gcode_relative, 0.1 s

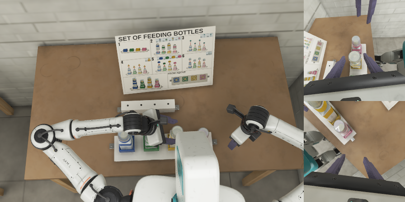R 370 -180 178, 0 0 -100, 77 -63 0, 74. L 364 63 178, 22 -58 -79, -94 -35 0, 74. Base. Camera -32 77 1446, 37 7 -93, 16 -99 -1

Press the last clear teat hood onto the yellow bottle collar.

T2 G91 G1 X0.3 Y1.0 Z12.1
